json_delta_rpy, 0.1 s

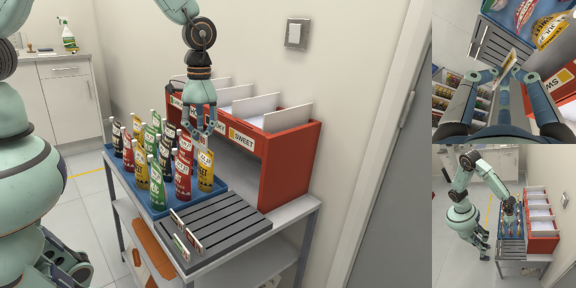R 412 -205 271, -3 -7 -100, 100 -1 -3, 0, tips 0 -10 146, 5 5 146, -5 5 146. Base. Camera 57 -773 571, 52 73 -44, 82 -58 2

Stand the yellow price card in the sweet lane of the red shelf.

{"arm": {"position": {"x": 17.7, "y": 1.1, "z": 15.7}, "grip": 0.11}}
